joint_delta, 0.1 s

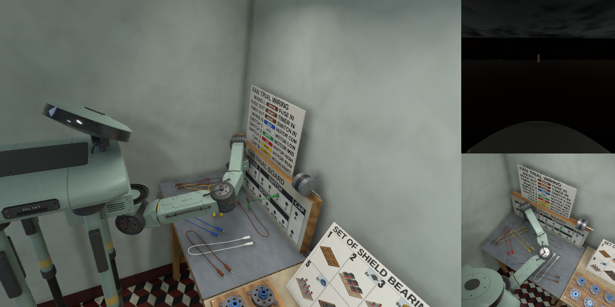R joints 25 103 -79 83 -87 98 -121, 804 167 78, 17 0 -98, -1 -100 0, 26. Torso joints 529. Base. Camera 185 -874 867, 40 79 -46, 90 -42 7

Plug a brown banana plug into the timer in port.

R496514510488511513496515
